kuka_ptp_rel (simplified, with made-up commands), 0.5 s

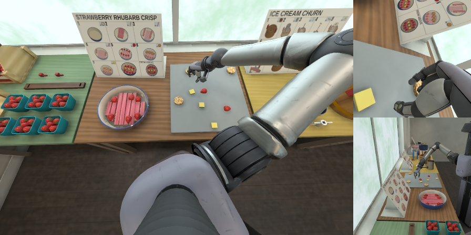R joints 161 62 -8 114 -77 -18 6, 463 -303 77, 0 0 -100, 95 32 0, 23, tips 13 15 104, 12 64 105, 5 36 62, -8 34 55. Torso joints 711. Base. Head -26 67. Camera 102 -28 580, 35 -17 -92, -44 -90 0

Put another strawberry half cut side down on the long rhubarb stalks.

PTP_REL {A1 -10.80, A2 -30.68, A3 -17.90, A4 8.81, A5 21.47, A6 33.90, A7 8.23}
GRIP(23.4)
